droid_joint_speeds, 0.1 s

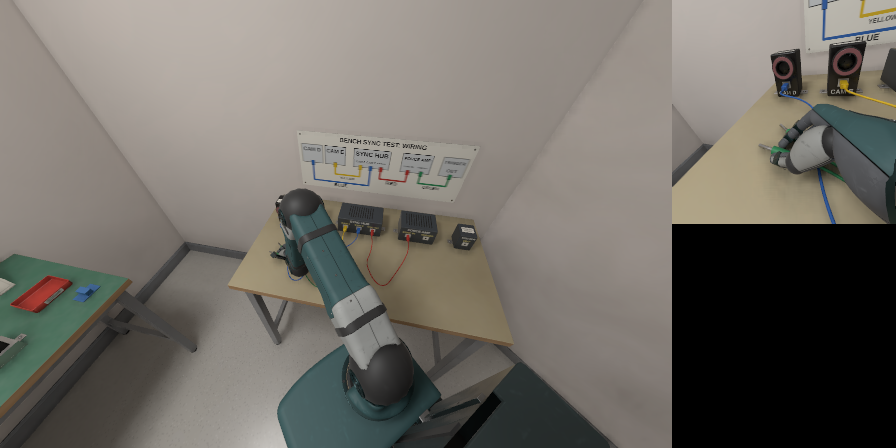R joints 2 59 110 -47 63, 670 20 14, 55 52 -66, 68 -73 -2, 1, tips 16 39 124, 15 67 125, 7 45 63. Torso joints 635. Base. Head -32 44. Camera 9 129 810, 60 -38 -70, -54 -84 0

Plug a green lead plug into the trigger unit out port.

[0.00, 0.00, 0.00, 0.00, 0.00, 0.96, -0.001, -0.021, 0.000, 0.000, 0.000, 0.000, 0.000, 0.000, 0.010, 0.000, 0.000, 0.000, 0.00, 0.00, 0.00]
